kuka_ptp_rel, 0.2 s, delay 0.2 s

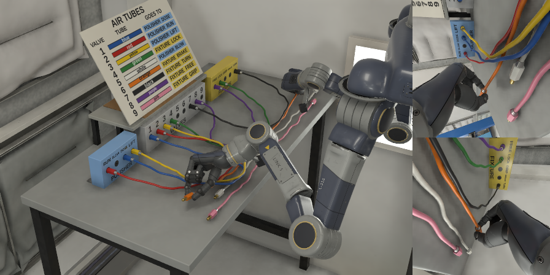R joints 74 16 -83 114 -31 -80 -11, 454 -362 44, 2 -77 -64, 100 3 0, 2, tips 15 35 124, 16 58 126, 7 45 63, -10 43 56, -22 42 51. L joints 74 35 -97 116 -19 -84 3, 467 330 47, 13 75 -65, -98 17 0, 2, tips 15 -35 123, 16 -59 124, 7 -45 62, -10 -43 56, -22 -42 51. Torso joints 594. Base. Camera -170 1330 933, 44 -74 -52, -87 -50 -1

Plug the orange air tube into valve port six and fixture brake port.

R: PTP_REL {A1 -1.43, A2 -0.77, A3 0.32, A4 4.72, A5 -3.61, A6 -7.26, A7 -0.12}
R: GRIP(0.1)
R: SET_thumb({thumb_x 0.0, thumb_y 3.6, thumb_z -1.2})
R: SET_index({index_x 0.3, index_y -3.8, index_z -2.0})
L: PTP_REL {A1 2.41, A2 0.13, A3 -2.91, A4 6.73, A5 -1.37, A6 -6.68, A7 0.03}
L: GRIP(0.0)
L: SET_thumb({thumb_x 0.6, thumb_y -1.9, thumb_z 0.1})
L: SET_index({index_x 0.4, index_y 1.2, index_z -0.5})
